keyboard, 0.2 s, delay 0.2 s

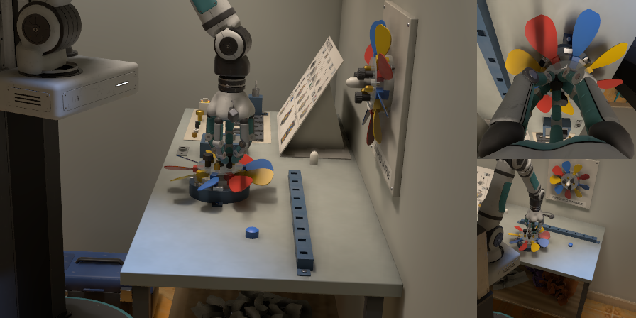R -3 514 1610, 0 100 1, -63 0 78, 20, tips 0 -18 147, 17 -6 148, 11 14 148, -10 15 148, -17 -5 148. Camera 614, 1 31 95, 100 -3 0

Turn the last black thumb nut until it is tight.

> e22 x17 thumb 0 5 -4 index -7 3 -6 middle -5 -7 -6 ring 4 -6 -6 little 8 2 -6
